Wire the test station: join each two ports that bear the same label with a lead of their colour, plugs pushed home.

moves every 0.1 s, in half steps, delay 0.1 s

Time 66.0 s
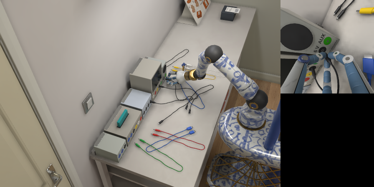C545 R516853635424550542544587476007t500488645i509505645m489506646e571751568

R490500503t499506497m522493487
R490498503t499506497
R491498505t499506497i480495488
Rt499505497
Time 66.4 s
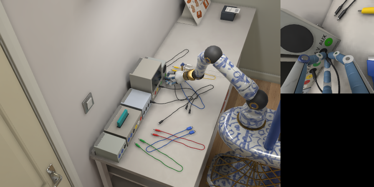C545 R515853635424550542544587476007t500489645i509506646m489507646e571752567

R494500502t499505498
Rt499504498
Rt499504498
R493500504t499511494i472490480m530486477
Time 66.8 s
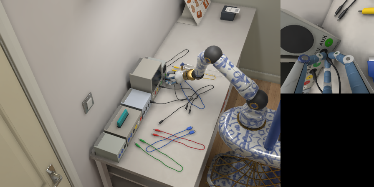C545 R514853635425550542544587475007t500489644i509506646m489508646e571752567

R488500505t499512493i470489478m532485475
R484500506t499512494
R480500507t499511494i470489477m530486477
R480502507t499510495i471489479
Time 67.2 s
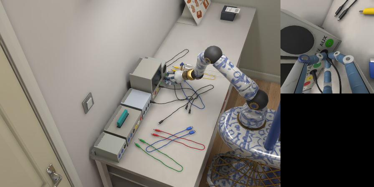C545 R514853636425550543544587475007t500491643i509507645m490508645e570752567

Rt500515491i474483480m526483480
hold
hold
hold
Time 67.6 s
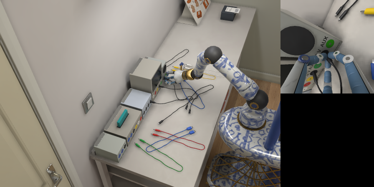C545 R513853636425550543544587476006t500492642i510505645m490508645e570752567

R493502504t500507496i486492491m514490491
R498500501t500499500i500501500m500499500
Ri500501500m499500500
R499500498501500502500t500498500i501502500m499501500
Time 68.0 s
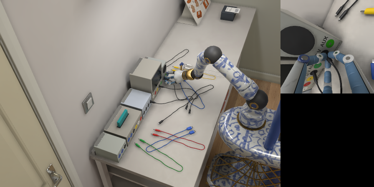C545 R513853636424550542544587476008t500491643i511505646m489509646e570752567

R506502495505498509500t500498500m499501499
R513504494510494518500t500497500i501502499m499501499
R520504493512494526500t500497500i502502499m498501499
R520504493515494530500
